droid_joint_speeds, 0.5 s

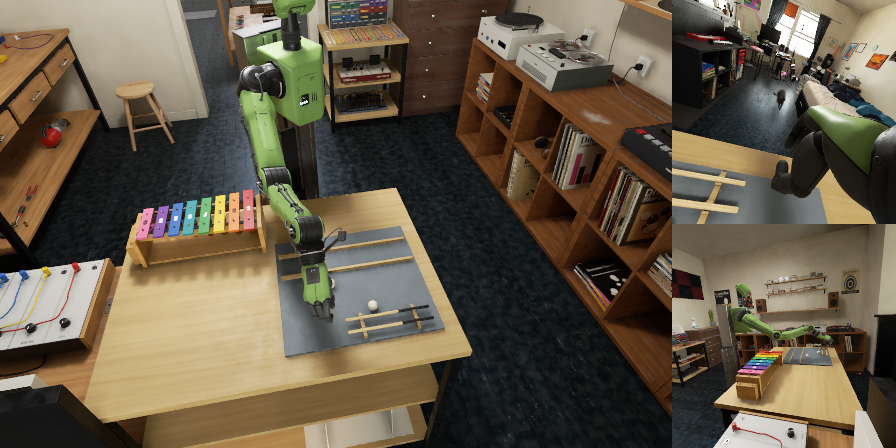R joints 51 18 53 -58 35, 755 -374 122, 28 9 -96, 75 -64 16, 11, tips 17 28 107, 17 66 108, 6 44 74, -10 40 66. Torso joints 683. Base. Camera 1262 -700 981, -60 42 -68, 60 80 -3

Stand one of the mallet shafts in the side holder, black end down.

[-0.20, -0.24, -0.08, 0.50, -0.21, 0.88, 0.000, 0.000, 0.000, 0.000, 0.000, 0.000, 0.000, 0.000, 0.000, 0.000, 0.000, 0.000, 0.000, 0.000, 0.000, 0.000]
